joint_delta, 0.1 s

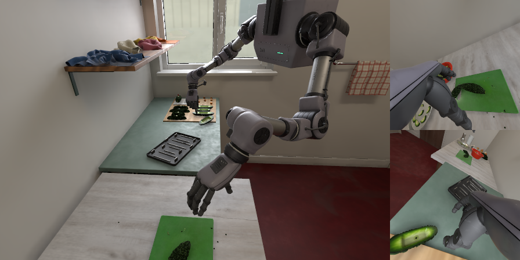R joints -29 62 111 81 -54 -46, 294 -426 129, -17 -5 -98, 56 82 -14, 39, tips 15 10 124, 24 83 126, 5 44 74, -11 40 66, -27 38 60. L joints 23 24 88 24 -74 -1, 592 424 239, 0 0 -100, -100 0 0, 96, tips 15 12 123, 26 -105 124, 5 -106 125, -16 -106 122, -40 -102 103. Torso joints 585. Base. Camera 777 797 674, -32 -82 -47, -93 37 -3

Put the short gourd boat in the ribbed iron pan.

R556419474463333357491t500509500i499490499m500500499r500500499l500500499 L500500499501500500500 B500500500
